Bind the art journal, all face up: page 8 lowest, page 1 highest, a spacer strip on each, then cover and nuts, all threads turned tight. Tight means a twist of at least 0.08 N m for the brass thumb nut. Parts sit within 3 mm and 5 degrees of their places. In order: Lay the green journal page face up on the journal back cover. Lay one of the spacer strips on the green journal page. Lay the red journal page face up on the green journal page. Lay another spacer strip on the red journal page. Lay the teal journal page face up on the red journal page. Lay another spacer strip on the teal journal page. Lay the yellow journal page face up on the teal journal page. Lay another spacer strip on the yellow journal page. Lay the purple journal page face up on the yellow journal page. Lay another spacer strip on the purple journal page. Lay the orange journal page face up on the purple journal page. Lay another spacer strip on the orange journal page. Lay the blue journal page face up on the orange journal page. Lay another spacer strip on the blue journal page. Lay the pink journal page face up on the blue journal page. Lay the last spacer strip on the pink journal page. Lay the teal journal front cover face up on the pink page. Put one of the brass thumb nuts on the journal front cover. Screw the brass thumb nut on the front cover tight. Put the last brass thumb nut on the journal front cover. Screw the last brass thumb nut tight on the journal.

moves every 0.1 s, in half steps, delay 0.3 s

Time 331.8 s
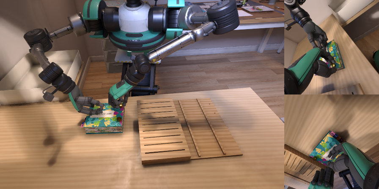C539 R451621379593536501464593500011t515534625i523560625m506559624r490540566l479539560e374576452 L472625389500600499600500505012t516468625i524442625m506441625r490457556l478458551e572549411

Rm500507502 L498500498502602500500
L496500499502604500500e415532477
L496500501504604499500
L496500501502606500500e397512487
Rm500506501 L498500500502606498500
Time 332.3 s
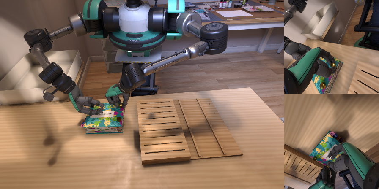C539 R451621379593536501464593500011t515534625i523560625m506561626r490540566l479539560e374576452 L472625388500600499572499431012t516467624i524441625m506440625r490457556l478458551e560564405

L498500500502606498500
Rm500505501 L497500503501604496500e403498506
L497500503502604498500
L498500502502592498500
L498500502502570498500e453490510
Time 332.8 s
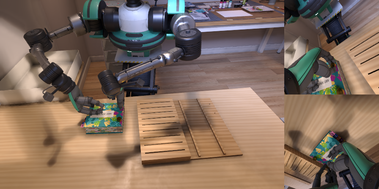C539 R451621379593536501464593500011t515534625i523560625m506560626r490540566l479539560e374576452 L472625388499600499490499400011t515467624i524441625m506440625r490457556l478458551e536566404

Rm501506501 L498500502499542496500
hold
L498500502500506498500
hold
Lt497490497
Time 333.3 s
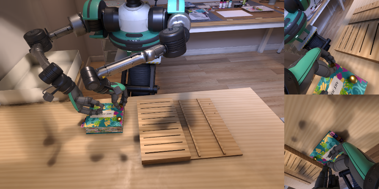C539 R451621379593535501465594500011t515534625i523560625m506560625r490540566l479539560e374576452 L472625389500600499443499418011t515467624i524441625m506440625r490457556l478458551e526564406

Lt499495498i500503499m500502499
Lt500501500i500499500m500499500
Rm500507501
L500500500t500501500i500498500m500498500
Lt499502500i500498500m500497500
Lt499503500i500497500m500496500
hold
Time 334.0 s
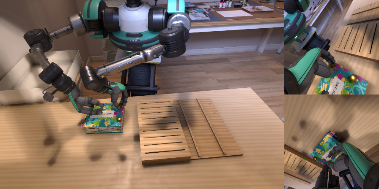C539 R451621379593536501464593500011t515534625i523560625m506559625r490540566l479539560e374576452 L472625389500600499442499419015t516468624i524439625m506439625r490457556l478458551e526564406

Lt500503500m500499500
L500500500500488500500t500502500
L500500498500470500500
L500500498500442500500i500499500
Rm500508502 L500500498500416500500t500499500r500501501l500500501e555506490
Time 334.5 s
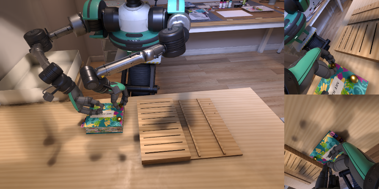C539 R451621379594535501465594500011t515534625i523560625m506559625r490540566l479539560e374576452 L472625389500600499444499417021t515472624i524436625m506435625r490457556l478458551e526564406

L502500500500400500500
L502500498498394500500r500502502l501502502e590500491
L500500500498394502500r500501502l501501502
L500500500500394502500e605494504
L500502500500394502500r500500502l500500502
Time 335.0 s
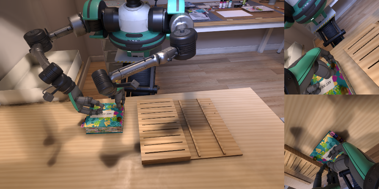C539 R451621379593535501465593500011t515534625i523560625m506560625r490540566l479539560e374576452 L472625389501600499511499401021t515471624i524435625m506435625r490458557l478459552e541566404

Rm501507501 L502500498500394502500e598480518
L500500498498394502500m500499500r500500502
L500500498498392500500r500500502l500501501e577452526
L498502500498402500500l501501503
Rm500506501 L498500500498414502500r500500502e525420521
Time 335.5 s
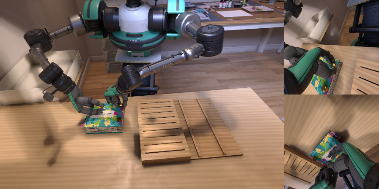C539 R451621379593535501465593500011t515534625i523560625m506561625r490540566l479539560e374576452 L472625388501600500586499450021t515471624i524435625m506435625r490459560l478459555e565562407

L500500500500424502500r500500502
L500500498500430500500e474396520
L500502498500438500500r500501502l500500501e465418516
L500502500500442500500e479460509
L498502502500442500500e503514495
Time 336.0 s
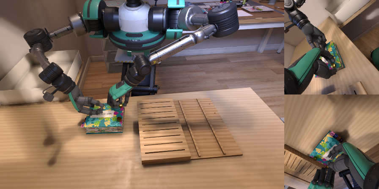C539 R451621379593535501465593500011t515534625i523560625m506560625r490540566l479539560e374576452 L472625389500600500598500522021t515471624i524435625m506434625r490459563l479461558e570542412

Re499504504 L498502498500426498500e508556482
L499502494500406498500i499499500
Rm500506502 L499502494498394500500
L497500497498392500500i499498500
L498500498498392498500e409510479
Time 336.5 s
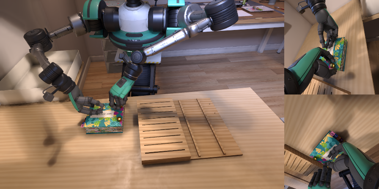C539 R451621379593536501464593500011t515534625i523560625m506560625r490540566l479539560e374576452 L472625389500600501568499574021t515471624i524436625m506434625r490460564l479461558e567544410

L500502498498392498500i500499500
L500500498498392498500t500501500i501500500r500500501e401514488
L500500500500392498500l500500501
Rm500506501 L500502500502392498500e410514501
L498502500502392498500
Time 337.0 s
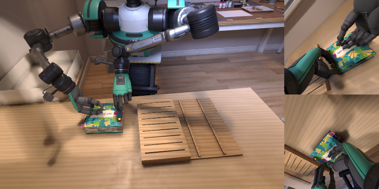C539 R451621379593536501464593500011t515534625i523560625m506560626r490540566l479539560e374577452 L471625389499600499472501596022t515472624i524434625m506434625r490460565l479461558e547548406

Rm501506500 L500500500500392498500e429530505
L500502502500396500500e444526506
L500500500500420500500r500500501
L500500498500446500500e473504506
L500500498500460500500
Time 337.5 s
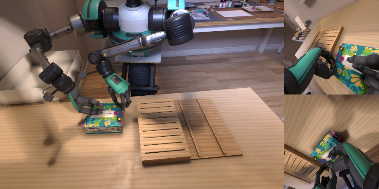C539 R451621379594535501465594500011t515534625i523560625m506559625r490540566l479539560e374577452 L471625389499600499410500543023t515472624i524434625m506434625r490460565l478461559e529553406

Rm500508502 L500500500502464500500e481494506
L500502502502466500500e456440526
L500502498500464500500e444410543
L501500496500458500500
L502500498500458500500
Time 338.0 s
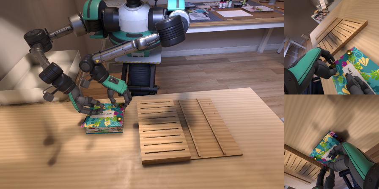C539 R451621379593536501464593500011t515534625i523560625m506559625r490540566l479539560e374577452 L471625390500600500400500505023t515472624i524434625m506434625r490460566l478461559e522550409

L500500498500472500500
Rm500507502 L500500498t500499500
hold
hold
Lt500498500i500502500m500502500
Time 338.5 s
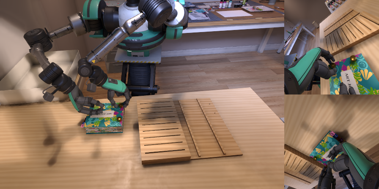C539 R451621379594535501465594500011t515534625i523560625m506560625r490540566l479539560e374576452 L471625389500600499402500478023t515472624i524434625m506434625r490460566l478461559e510538418

Lt500496500i500504500m500504500
Li500504500
Rm500506501 Lt500496500i500504500m501504500
Lt500496500i500504500m501504500
Lt500501500i500505500m501500500
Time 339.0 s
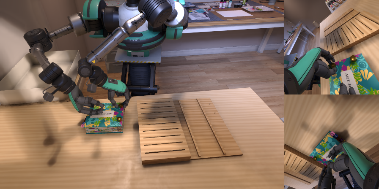C539 R451621379594535501465594500011t515534625i523560625m506561626r490540566l479539560e374576452 L471625389500600499402500479017t515469624i524437625m506438625r490460566l478461559e511538418

Rm500506500 Lt500498499i499501499m500501499
Lt500493498i499502499m499503498r500500499l501500499
Rm501506501 Lt501489497i499503499m499505498r500500497l501500497
Lt501492498i499503499m499504499
Lm500504499r500500497
Lr500500497l500500498
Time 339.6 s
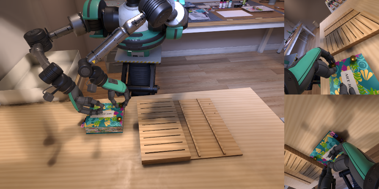C539 R451621379594535501465594500011t515534625i523560625m506559625r490540566l479539560e374576452 L471625389500600499402500479013t515468624i524440625m506439625r490460565l479461558e511538418

L500500500500502500500l500500498
L500502500500518500500r500500497l500500498
L500502500502538500500t500493498r500500497l500499498e517498492
L500502500502566500500e540506477
L498502500502588500500t499492498i500504499r500499498l500499498e559520463
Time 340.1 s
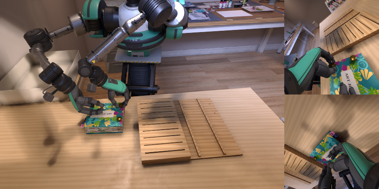C539 R451621379594535501465594500011t515534625i523560625m507560625r490540566l479539560e374576452 L471625389500600499401500483013t516467624i523440625m506439625r490460561l479460555e511537418

Rm500507502 L498502500502600500500t497491498l500499498e573530458
Re498512502 L496502501500602500500t497490497i499505498m500504498r499499498e576528463
L498502498500602500500m500505498
Rm500508501 L498502498500604500500t497492497r499499499l500499499e569490487
L498502500500604500500e577492488
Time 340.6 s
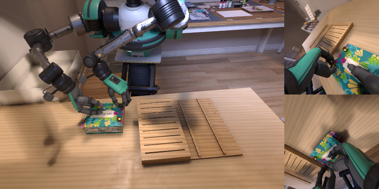C539 R451621379593536501464593500011t515534625i523560625m506559625r490540566l479539560e373577452 L471625390500600500415500553012t517466624i524439625m506439625r490459557l478459552e525542410

L498502498502602500500
L498500498502602500500i500504499r500498499
L498500498502602500500e587488506
L498500498500602502500
L498500498502602502500e585496514
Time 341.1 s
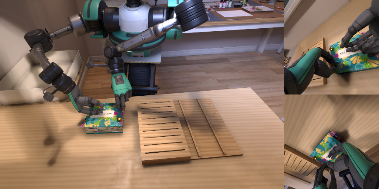C539 R451621379593536501464593500011t515534625i523560625m506560625r490540566l479539560e374577452 L471625389500600500490500599012t514467624i523441624m506439625r490458556l478458551e545540408

L500502498502602502500t501490498i499502500e573498517
L500502498502600502500
L500500498502586502500
L500500498500570502500e513482512
L497500497500562502500e505498503
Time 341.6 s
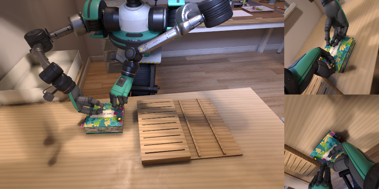C539 R451621379593536501464593500011t515534625i523560625m506560625r490540566l479539560e374577452 L471625389501600500571499570012t515468624i523441625m506440625r490457556l478458551e564538412

Rm500506502 L497500497500560500500e525546491
L497500497500562502500t499489496i500502499
L500500498500562502500
Rm500506501 L500500498502568500500
L500500498502582498500
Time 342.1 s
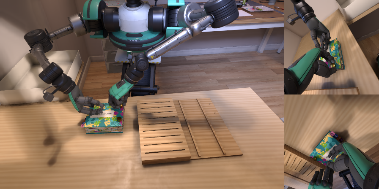C539 R451621379593536501464593500011t515534625i523560625m506560626r490540566l479539560e374577452 L472625389500600500598500521012t515468625i523442625m506441625r490457556l478458551e570544412

L498500498502596500500
L498500500502604500500e440554476
L498500500502606500500
L498500500502606500500e410524481
Rm501506500 L498500500502604500500
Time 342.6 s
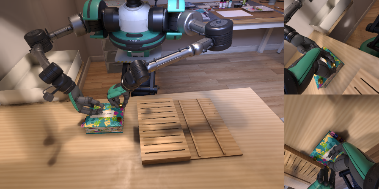C539 R451621379593536501464593500011t515534625i523560625m506560626r490540566l479539560e374577452 L472625388500600499582499443012t515467624i524440625m506440625r490457556l478458551e566562407

L500500500502604498500e396508492
Rm501506501 L500500500502606498500
L498500500501606496500e401496507
L498500500501598496500
L500498500499578496500
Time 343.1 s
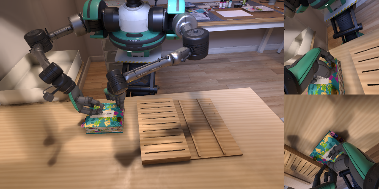C539 R451621379593536501464593500011t515534625i523560625m506559624r490540566l479539560e374577453 L472625388499600499515500401012t515467624i524440625m506440625r490457556l478458551e543566404

L500498500500554498500
Rm500507502 L502498500500528498500
hold
Rm500507501
Rm500507501 L500500500t498491498i499504499
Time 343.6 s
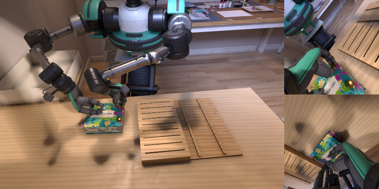C539 R451621379593536501464593500011t515534625i523560625m507559625r490540566l479539560e374577452 L472625389499600499458499409012t515467624i524439625m506440625r490457556l478458551e529565405

Lt499495499i500502499m500502499
Lt500499500i500501500m500501500
Lt500501500i500499500m500499500
Lt500501500i500498500m500498500
Rm501508502 Lt500502500i500498500m500497500
Li500497500m500497500
Lt500502499i500498500
hold
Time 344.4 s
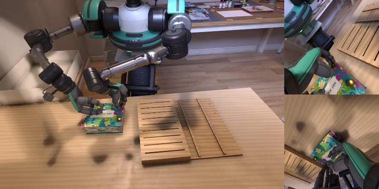C539 R451621379593536501464593500011t515534625i523560625m506559625r490540566l479539560e374577452 L472625389500600499457499410016t515469624i524438625m506438625r490457556l478458551e529565405

L500500498500496500500
Rm500508501 L500500498500478500500t500499500e512496497
L500500500500456500500t500499500m500499500r500501501l500500501
L502500500500430500500t500500501r500502504l500502503
L502502498500410500500t500501501i500499500m500499500l500501503e576504492
L502500498500398502500l500500503
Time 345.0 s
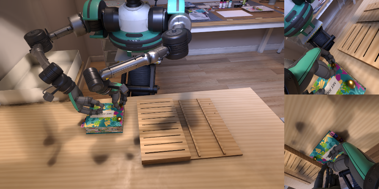C539 R451621379593535501465593500011t515534625i523560625m506560625r490540566l479539560e374577452 L472625389500600499466499406020t515470623i524436625m506436625r490457556l478458551e531565405

L500500498500396502500r500500502l501500502e598494499
L500500500500396502500r500500502
L500500500500398500500
L500500500498398500500r500500502l500501501e594480519
L500500498498396500500
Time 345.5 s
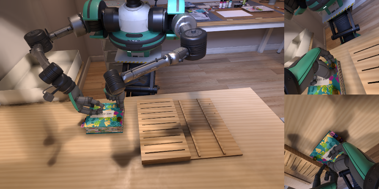C539 R451621379593536501464593500011t515534625i523560625m506560625r490540566l479539560e374577452 L472625389501600500545499410021t515471624i524435625m506435625r490459560l478459555e553565404

L500500498498396502500e567450525
L498500498498402502500r500501501l501500501
L498500500498418502500r500501501e514416519
L498502500500430502500r500500502l500500502
Rm500507501 L500500498500436500500r500500502
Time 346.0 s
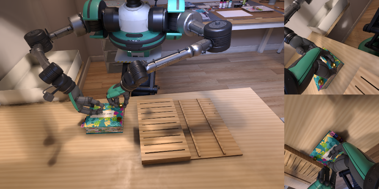C539 R451621379593536501464593500011t515534625i523560625m506561625r490540566l479539560e374577452 L472624388501600500599499487021t515471624i524435625m506435625r490459563l478460556e571555409

L500500498500438500500e478438513
L500502500500440500500l501501501e493482504
L498502500500440500500e504528491
L498502498500434500500e507552486
Rm501507502 L499500496500416500500i499500500
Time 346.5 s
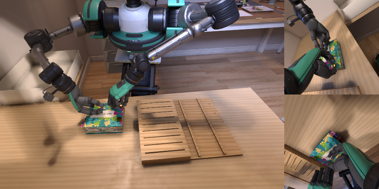C539 R451621379593535501465593500011t515534625i523560625m506560625r490540566l479539560e374577452 L472625389500600500593500538021t515471624i524435625m506435625r490460565l478460558e568539413

L499500496500402500500
L497500497498396498500e427508477
L497500497498406498500
L497500497498428498500r500500501
L500502498500454498500t500501500
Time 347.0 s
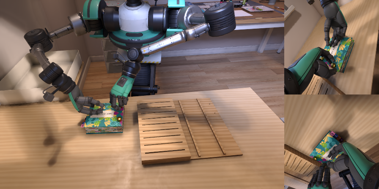C539 R451621379593536501464593500011t515534625i523560625m507561626r490540566l479539560e374577453 L472625389499600500547500588022t515471624i523435625m506435625r490460565l479461559e562547408

Rm500507501 L500502500500478500500l500500501
L500502500500492500500
hold
hold
Lt500495500i501504500m500505500
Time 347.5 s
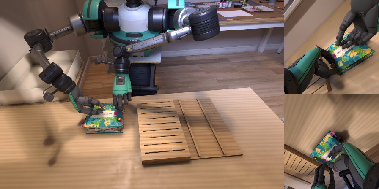C539 R451621379593536501464593500011t515534625i523560625m506560625r490540566l479539560e374577452 L471625389499600499503501600022t515472624i523435625m506435625r490460566l479461560e553548406

L500500500
Lt500495500i500504500m500505500
Rm500507502 Lt500499500i500504500m500500499
Li500504500m500500499
Li500505500
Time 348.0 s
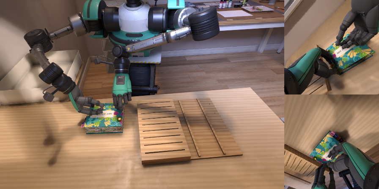C539 R451621379593535501465594500011t515534625i523560625m506560625r490540566l479539560e374577452 L471625389499600499503501600016t515469625i524438625m506438626r490460566l479461560e553548406

Lt500497499i499500500
Lt501492498i499501499m500503499r500500499l500500499
Lt501489497i499502499m500504499r500500497l501500497
Rm500506501 Lt501491498
Li499504499r500500497l501499497
Rm500506500 Lr500500497l501500497
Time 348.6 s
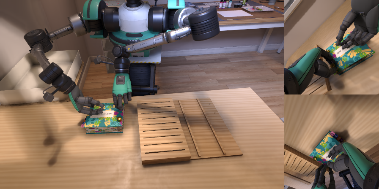C539 R451621379594535501465594500011t515534625i523560625m506560626r490540566l479539560e374577452 L471625389499600499503501600014t515468624i524441625m506438625r490460566l478461559e553548406

Ll500500498
Li500503499r500500497l500500498
hold
Lt500492498r500499497l500499498
Rm500508502
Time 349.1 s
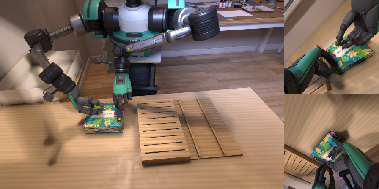C539 R451621379594535501465594500011t515534625i523560625m506559624r490540566l479539560e374577452 L471625389499600499503501600013t515467624i524442625m506438625r490460560l479460554e553548406

L502500498502508500500t500488496i499505498m500506497e505492503
Rm501509502 L502500498502522500500t501482494i498508497m499509496r500499499l500499499
L502500498500534500500t501480493i498508497
L502500498500538500500t501478492i498509497m499510496r499499499l500499499
L503500497500540500500t500476490i498511496m500511495r499499499
Rm500508502 L501500496500540500500t499475490m500512495
L502500498500540500500t499476490r500499499l500500499e533494509
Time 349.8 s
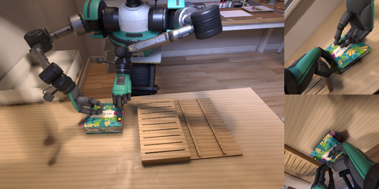C539 R451621379594535501465594500011t515534625i523560625m506560625r490540566l479539560e374577452 L472625389500600500519500598011t517466624i523442625m505439625r490458557l478459552e558548407

L500498498500540500500t498476490
Rm500508502 L500498498500542500500t497477490
L500500498500542502500
L500500498500540502500
Rm500507501 L498500498502540500500
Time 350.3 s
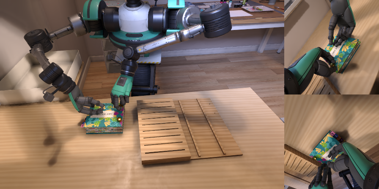C539 R451621379594535501465594500011t515534625i523560625m506560626r490540566l479539560e374577452 L472625389500600500551500586009t518465624i524443625m505439625r490457556l478458551e566547409

L498500498502540500500t496477490i498511495e514492507
L498500498502542500500
L498500498500534500500t494476490
Rm500507501 L498498498500518502500
hold
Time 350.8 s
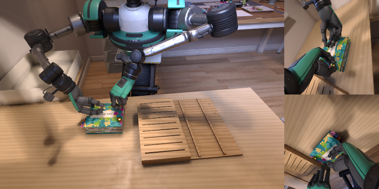C539 R451621379593535501465593500011t515534625i523560625m506560626r490540566l479539560e374577452 L472625389500600500577500563009t519465624i524443625m505440625r490457556l478458551e571546411

hold
Lt496481493i498508497m500508496
Lt497492498i499503499m500503499
Rm501507501 Lt501501500i500499500m500501500
Lt501501500i500498500m500499500
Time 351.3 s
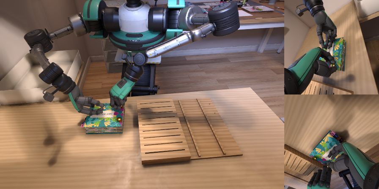C539 R451621379593535501465594500011t515534625i523560625m506560625r490540566l479539560e374577452 L472625389499600500584500554009t519465624i524443624m505440625r490457556l478458551e572547411

Lt501501499i500498500
Lt500502499i500497500m500498499
L500502500t500503499i500496500m500497499
Lt500503500
Lt499502500r500501502l500501501
Lt497501501i500498501m501500501r500502504l501503503
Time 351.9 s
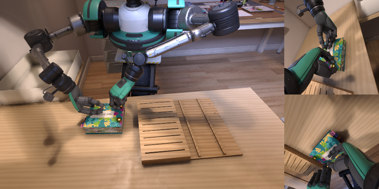C539 R451621379594535501465594500011t515534625i523560625m507560625r490540566l479539560e374577452 L472624388499600500584500554015t519469624i524440624m505437625r490457556l478458551e572546411

Rm500507501 Lt497501501i500498501m501500501r500501503l501502505
L500500498500486500500i500498501r500501506
Rm500508502 L500500498500466498500t498500500
L498500500500440498500t499500500r500501505l500500502e473502489
Rm500508502 L498500500500418500500r500500502
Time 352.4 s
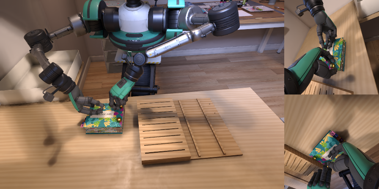C539 R451621379593535501465593500011t515534625i523560625m506559625r490540566l479539560e374577452 L472625388499600500583500557021t516472624i524436625m506435625r490459561l478461555e572547411

L498500500498406500500l500500502e437498481
L500500500498406498500r500500501
L500500498498422498500l501500502
L500502500500442498500e449500491
L500502500500468498500
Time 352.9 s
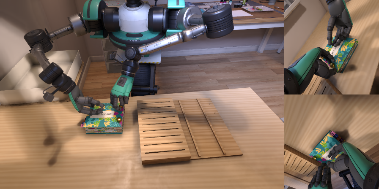C539 R451621379593535501465593500011t515534625i523560625m506560625r490540566l479539560e374577452 L472625389499600500536500593022t515472624i524435626m506435625r490459565l478461558e560547407

hold
L500502498
hold
hold
hold
